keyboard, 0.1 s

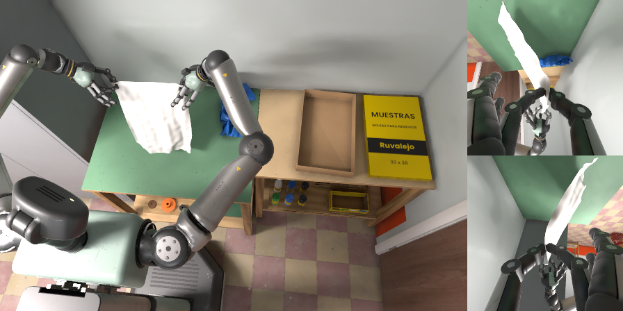R -257 954 746, -66 72 22, -10 21 -97, 0, tips 0 -5 145, 23 77 145, 0 9 147, -23 78 145. L -523 958 772, 69 72 8, 10 -20 97, 0, tips 0 9 146, 23 -77 145, 0 -7 148, -23 -78 145. Base. Camera 2150, -6 90 43, 100 6 0

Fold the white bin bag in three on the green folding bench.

R> d1 f1 w14 i1 L> d2 f1 w14 i1
